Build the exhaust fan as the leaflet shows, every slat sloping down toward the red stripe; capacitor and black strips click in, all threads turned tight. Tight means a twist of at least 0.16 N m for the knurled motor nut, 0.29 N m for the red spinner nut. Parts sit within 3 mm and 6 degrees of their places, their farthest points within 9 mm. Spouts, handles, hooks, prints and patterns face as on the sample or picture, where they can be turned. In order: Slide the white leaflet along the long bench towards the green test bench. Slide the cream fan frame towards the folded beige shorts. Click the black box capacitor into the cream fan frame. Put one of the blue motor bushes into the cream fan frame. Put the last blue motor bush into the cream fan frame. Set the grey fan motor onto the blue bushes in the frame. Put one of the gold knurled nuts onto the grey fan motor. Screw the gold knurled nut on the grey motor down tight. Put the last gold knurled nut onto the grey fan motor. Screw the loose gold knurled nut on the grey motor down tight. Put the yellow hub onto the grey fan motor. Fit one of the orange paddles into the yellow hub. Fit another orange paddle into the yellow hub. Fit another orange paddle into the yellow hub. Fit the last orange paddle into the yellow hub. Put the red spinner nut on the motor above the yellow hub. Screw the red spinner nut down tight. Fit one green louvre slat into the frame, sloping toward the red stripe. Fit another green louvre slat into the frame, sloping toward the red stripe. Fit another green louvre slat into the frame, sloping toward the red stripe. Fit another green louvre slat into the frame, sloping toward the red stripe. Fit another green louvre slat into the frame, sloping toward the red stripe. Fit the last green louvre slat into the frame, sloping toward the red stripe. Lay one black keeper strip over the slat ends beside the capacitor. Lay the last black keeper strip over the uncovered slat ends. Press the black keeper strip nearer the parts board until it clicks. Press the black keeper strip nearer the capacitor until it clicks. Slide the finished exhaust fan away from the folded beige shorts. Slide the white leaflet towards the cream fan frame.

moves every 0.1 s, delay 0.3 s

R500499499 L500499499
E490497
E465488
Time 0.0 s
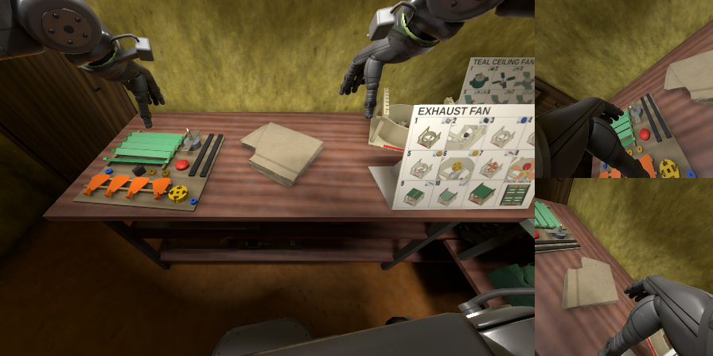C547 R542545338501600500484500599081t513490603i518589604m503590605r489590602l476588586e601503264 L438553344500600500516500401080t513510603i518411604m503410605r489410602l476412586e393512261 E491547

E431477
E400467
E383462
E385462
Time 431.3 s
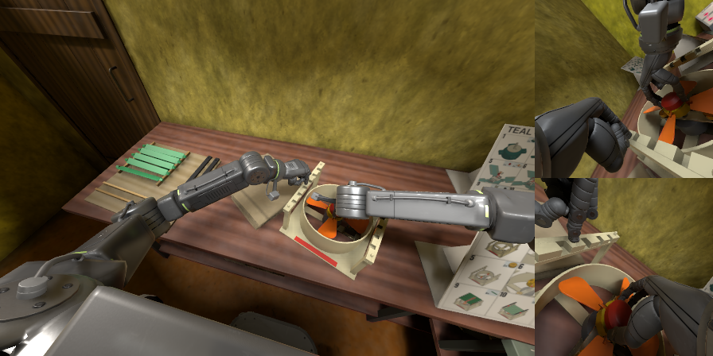C549 R555631330501600503551497586039t512513605i521564605m502565605r492535548l482534543e603558277 L529620346541590516416543468000t517463568i514458605m505464563r492466555l481467550e425603303 E514549

R500499499499466500500t501499500i500502500m500502500
R501498499499445500500t500493500i500507500m501508500r500500502l500500501e532490468
R501497499500433500500i499508500m503511500r500498503l500500503e538498459
R501498499500429500500t499497500i499505500m503507500r500499504e536503458
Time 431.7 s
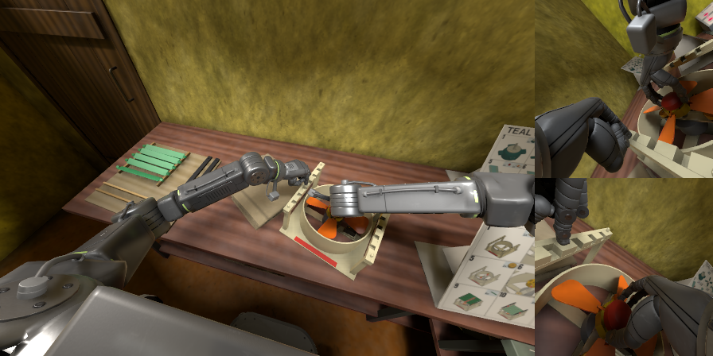C549 R555631330502600503560497580045t513509604i521567605m501567606r492534548l482534544e600553280 L529620346541590515416544468000t517463568i514458605m505464563r492466555l481467550e425603302 E514549

R501499499501428501500i499500500m502500500r500500503l501498503e524496469
R501499500502436502500t500502500m501496500r500501504l501499503e508483487
R500498502503452502500r500500502l500500501
R500498503503469502500t500501500r500500502l500500501
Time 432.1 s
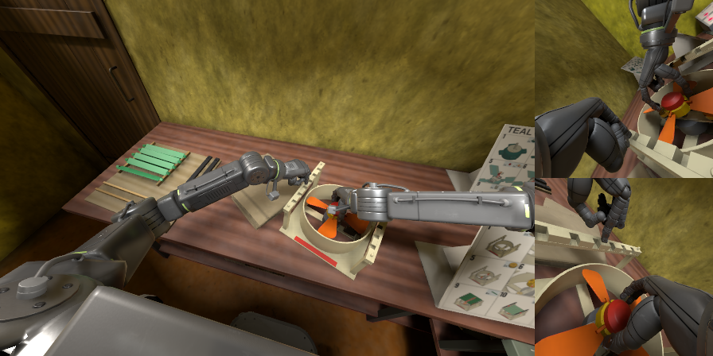C549 R555630329501600501498499600059t513503605i520574606m504577606r492533551l481534546e610550269 L529620347541590516416544468000t517463568i514457605m505464563r492466555l481467550e425603303 E514549

R500499502501479501500l500500501e480467516
R501499502500483500500
R501499503501484500500
R500499503501484500500
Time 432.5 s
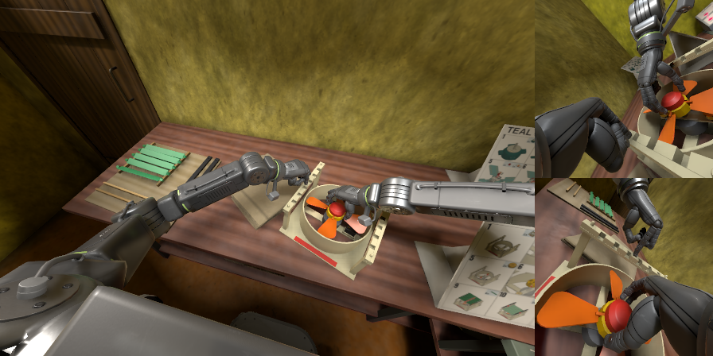C549 R555631329499600501444498583055t513505605i520573606m505573606r492534555l482533548e611544267 L529620347541590516416543468000t517463568i514457605m505464563r492466555l481467550e425603303 E514549

R500500501500484501500 L500510500
R501500500500483500500t500501500m501499500
R501500499500487500500t500505500i500496500m501495500e511529489
hold
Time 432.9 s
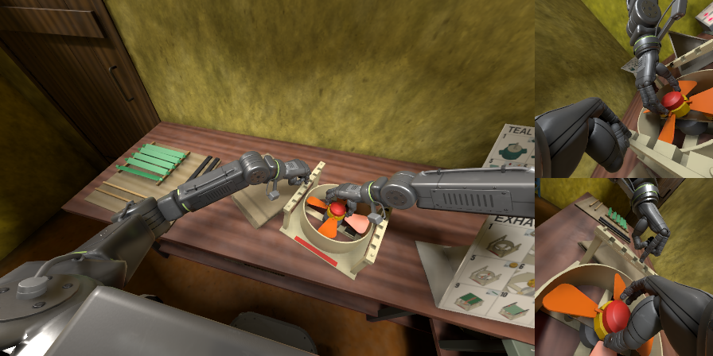C549 R555630329499600502429498570055t513505605i520573606m505573606r492534555l482533549e610542268 L529620346541590515416544468000t517463568i514457605m505464563r492466555l481467550e425603303 E514549

Rt500505500i500496500m500495500
Rt500504500i500495500m500494500
Rt500504500i500495500m500494500
Rt500499500i500495500m500499499
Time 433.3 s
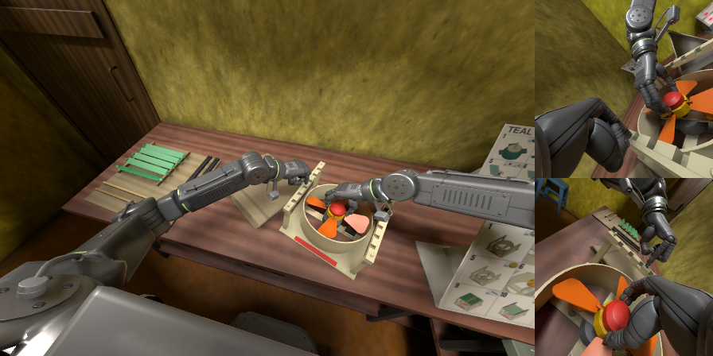C549 R555630329498600501418498557048t513509605i520570606m506569606r492534555l482533550e614552265 L529620346541590516416544468000t517463568i514457605m505464563r492466555l481467550e425603303 E514549

Rt500513499i500494499m499493498
Rt502532492i499486497m499484495r500500498l500501498
R500500501500503500500t505547481i498477494m499476491l501500498
R500501501500514500500t505547479i497477493m499476490r500500497l501501498e498490502
R500501500500524500500t505548477i497474492m499473489l501500498e499485500
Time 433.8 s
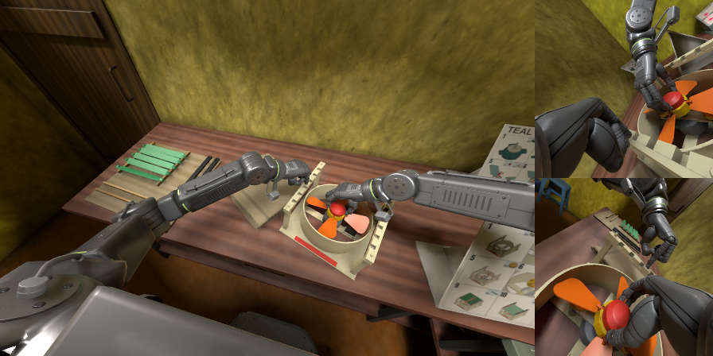C549 R555630329498600502417498556043t513510605i520566606m505566605r492534555l482533550e614552265 L529620346541590516416544468000t517463568i514457605m505464563r492466555l481467550e425603303 E514549

R499501499500531500500r500500498 Li500503499
R499501500500534501500t503547478r500500498l500500498
R499500500500536501500r500500498 L500511500
R500500500501537501500 Li500504498
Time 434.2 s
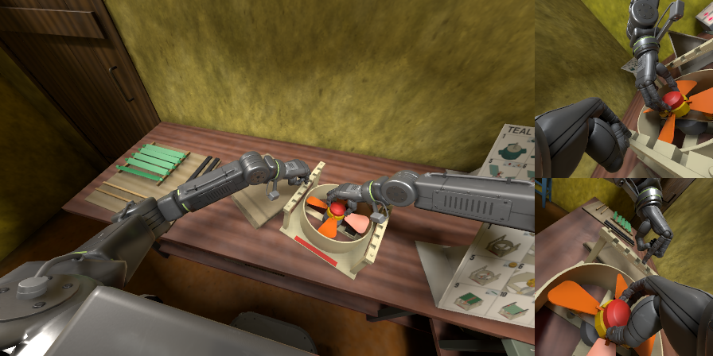C549 R556630329499600502428498569039t514513605i520565605m503565605r492534552l483533547e614550265 L529620347541590516416544468000t517463568i514456606m505464563r492466555l481467550e425603303 E514549

R500500501501537500500r500500498l500500498
R501500501501537500500
R500500501501537500500
R500500500501537500500r499501499l500501499
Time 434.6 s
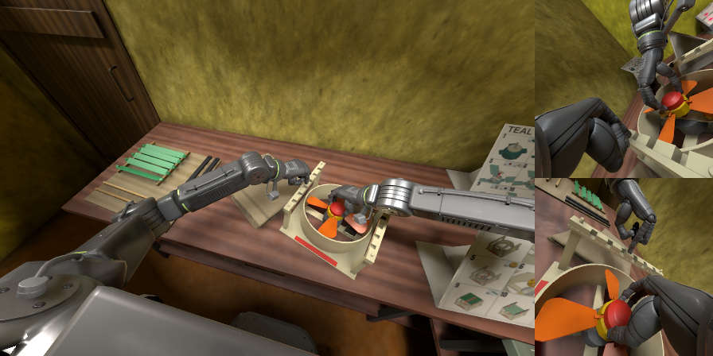C549 R555630329499600502460498591039t513513605i520565605m502565605r492534550l482533545e616554262 L529620346541590516416544468000t517463568i514456606m505464563r492466555l481467550e425603303 E514549

R500500500500537500500e487509517 Li500505498
R500500500500537500500
R500500500500536500500e480500525
R500500499500536499500r500501499l500501500e478492528
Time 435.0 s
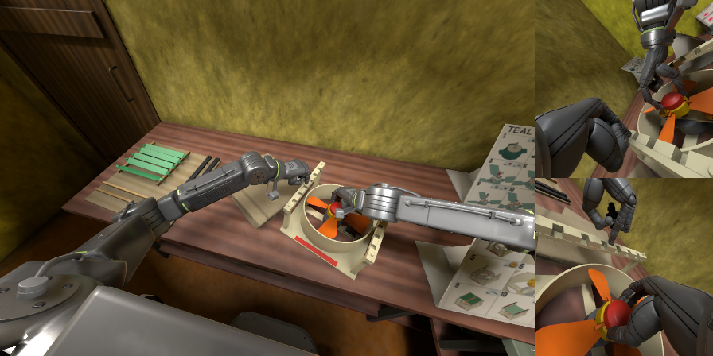C549 R555630329500600503500497600039t513513605i520565605m502565605r492534548l482534543e615562263 L529620346541590516416544468000t517463568i514456606m505464563r492466555l481467550e425603303 E514549

R499501499500536499500e473480533
R499501499500533499500t501533489i498482496m502480494e469470534 Le501503498
R500500499500523499500t500508499i499496499m501495499r500499500l500499500e475470525 L499510501
Rt500499500i500501500m499500500r500499501e483477516 Li500505498
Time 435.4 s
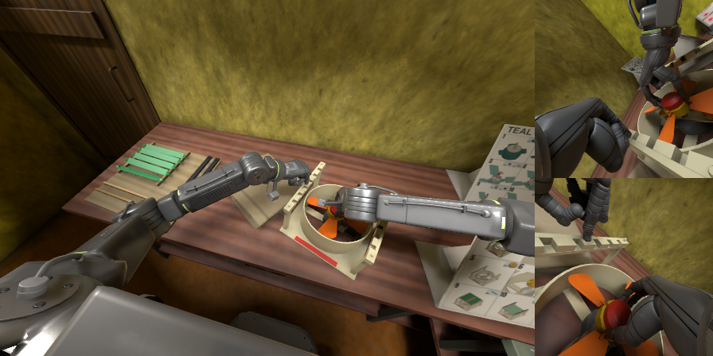C549 R555630329501600503540497592039t513513605i520565605m502565605r491535548l482535543e609562270 L529620346541590516416544468000t517463568i514456606m505464563r492466555l481467550e425603303 E514549

Rt501499500i500501500m499501500e489484509
R500500500499494500500t500499500i500501500m499501500
R500500500499473500500t500498500i500501500m499502500 Li500505498
R499499501500451501500t500493499i500506500m500506499r500500501l501500501
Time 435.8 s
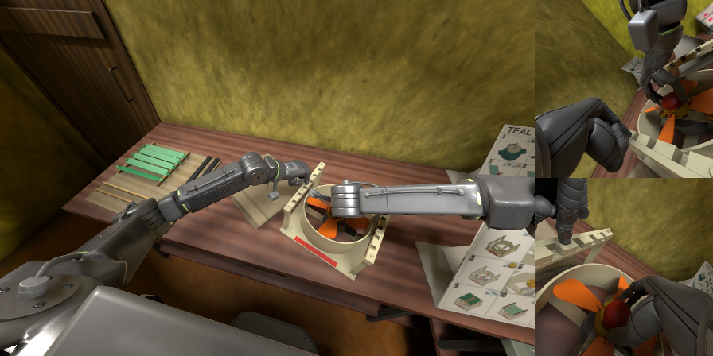C549 R556631329502600503561496579043t513511605i520567605m503567606r492534548l482534543e601555279 L529621346541590515416544468000t517463568i514457605m505464563r492466555l481467550e425603302 E514549

R500498500500436501500t500491499i500509500m502509499r500500503l501498502e538496460
R500497500500429501500t499495500i500506500m503506500r500499503l500499504e536500458
R500499499500427500500t499500500i500501500m502501500r500499503e529500464
R500499500501431501500i500497500m501497500r500500504l500500502 Li500506498
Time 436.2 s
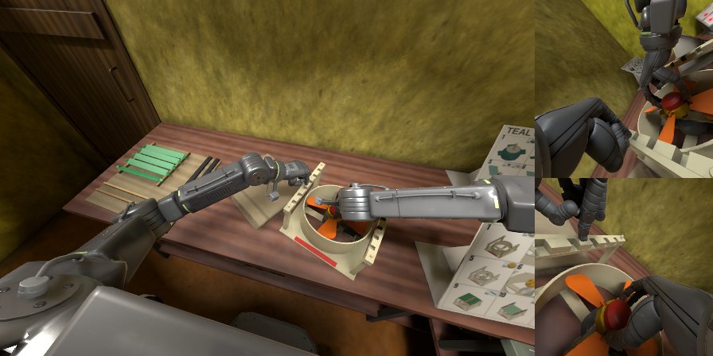C549 R555631329501600502542497591049t513508604i520570605m502570606r492534549l482534543e604551277 L529621346541590515416544468000t517463568i514457605m505464563r492466555l481467550e425603302 E514549

R500498502503447502500t500502500m501497500l501500501
R500498503503464503500r500501503l501500501
R500498503502477502500l500500501e482468514
R501499502501483501500r500500501l500500501e481473515
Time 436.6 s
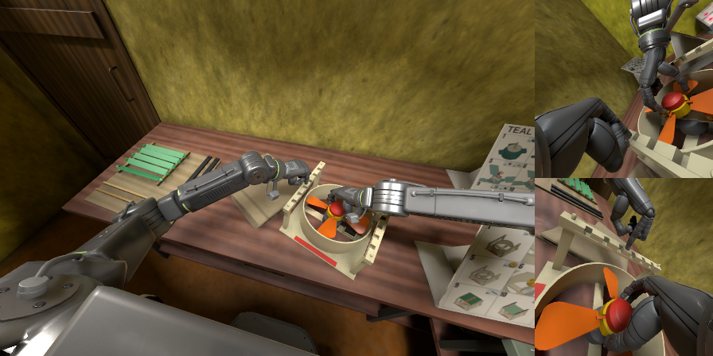C549 R555631328500600500457501590057t512505604i520574605m505574605r492533553l482533547e613549266 L529620347541590516416544468000t517463568i514457605m505464563r492466555l481467550e425603303 E514549

R500500503501485500500l500500501
R500499503501485499500l500500501 Li501506498
R500500501501484500500l500500501
R501500500500484500500
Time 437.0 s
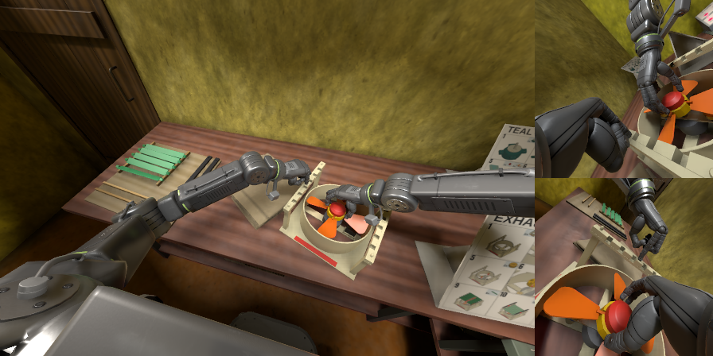C549 R555631329498600501434498575055t513505604i520573605m505573605r492534556l482533548e608539270 L529620347541590516416544468000t517463568i514457605m505464563r492466555l481467550e425603303 E514549

R502500500500485501500t500505500i500496500m500496500e514534486
Rt500506500i500495500m500495500
Rt500506500i500495500m500495500
Rt500505500i500495500m500495500
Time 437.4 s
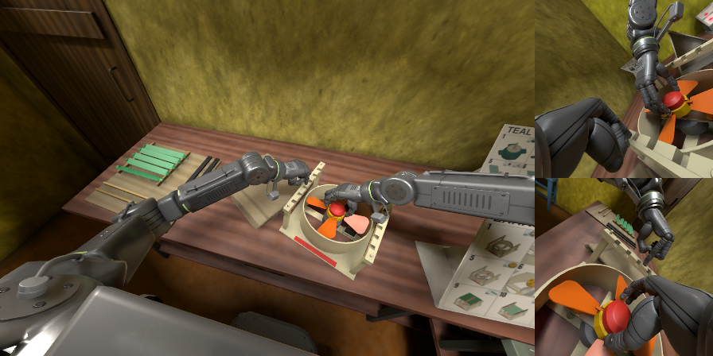C549 R555631329498600502421498561055t513505604i520573605m505573605r492534556l482533549e612547267 L529620347541590516416544468000t517463568i514457605m505464563r492466555l481467550e425603302 E514549

R499500500t500500501i500495500m500495500
Rt500502500i500499500m500499500
Rt501522496i499490498m500491497r500500498l501500499
Rt504540487i498482496m499482494l501500498
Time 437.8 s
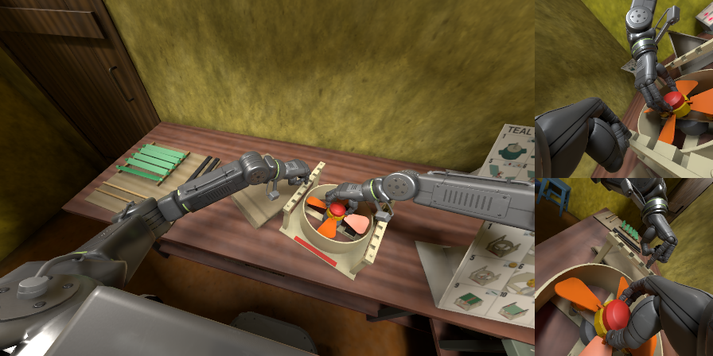C549 R555630329497600501417497556045t513510604i520567605m505567605r492534556l482533549e614552265 L529620347541590516416544468000t517463568i514457605m505464563r492466555l481467550e425603303 E514549

Rt505548479i498476493m499477491r500500497
R500500501500508499500l501500498e499495501
R500500501500519499500t505547478i497474492m500475490r500500498l500500498e499487500
R499500500500529499500t505547478r500500498e500490499
R499500499500533500500r500500498l500500498
R499500499500535501500
